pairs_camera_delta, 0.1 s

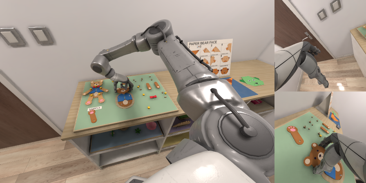R -98 -13 704, -1 75 66, 99 -11 13, 80, tips 11 1 134, 25 98 136, 7 98 135, -11 45 62. L -594 40 200, 0 74 67, 58 55 -61, 104, tips 9 10 133, 25 -112 135, 6 -113 135, -11 -113 131. Base. Head -35 42. Camera 500, 0 -74 -67

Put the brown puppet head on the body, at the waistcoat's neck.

R: position x=+0 y=+0 z=+0 grip=-14 thumb thumb_x=+1 thumb_y=+4 thumb_z=+0 index index_x=+0 index_y=-2 index_z=+0 middle middle_x=+0 middle_y=-2 middle_z=+0 ring ring_x=+0 ring_y=+0 ring_z=+0 | L: position x=+0 y=+0 z=+0 | base forward=+0 left=+0 turn_left=+0.0
